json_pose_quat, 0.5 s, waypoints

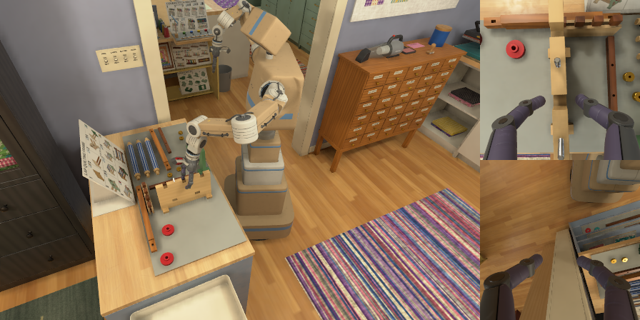R 308 -349 300, 16 0 -99, -1 100 0, 50, tips 0 -34 146, 0 33 147. L 432 472 145, 29 12 -95, 37 -93 0, 43, tips 0 30 146, 0 -29 147. Base. Camera 258 1354 1116, -6 -72 -69, -100 5 3
{"right": {"position": [0.308, -0.349, 0.300], "rotation": [0.082, -0.003, 0.997, 0.000], "gripper": 0.050, "thumb": [0.000, -0.034, 0.146], "index": [0.000, 0.033, 0.147]}, "left": {"position": [0.432, 0.472, 0.145], "rotation": [0.032, -0.970, -0.188, -0.154], "gripper": 0.043, "thumb": [0.000, 0.030, 0.146], "index": [0.000, -0.029, 0.147]}, "base": [0.000, 0.000, 0.000]}

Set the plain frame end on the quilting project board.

{"left": {"position": [0.436, 0.473, 0.131], "rotation": [0.031, -0.970, -0.187, -0.155], "thumb": [0.000, 0.031, 0.146], "index": [0.000, -0.030, 0.147]}}
